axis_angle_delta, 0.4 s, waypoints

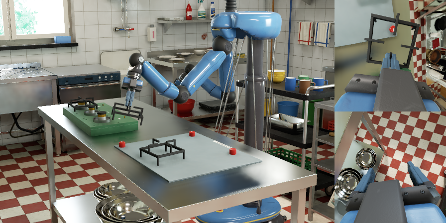R 397 -368 35, 51 -25 -82, -43 -90 0, 94. L 535 616 181, 13 43 -89, 95 22 24, 6. Base. Camera 137 2776 650, 9 -97 -23, -100 -9 -1

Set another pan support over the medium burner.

right position: 0.0 0.0 0.0; rotation: 0.91 -0.40 0.13 0.1
left position: 5.7 -7.5 0.1; rotation: 0.02 0.18 -0.98 28.1; gripper: 0.0
base: 0.0 0.0 0.0
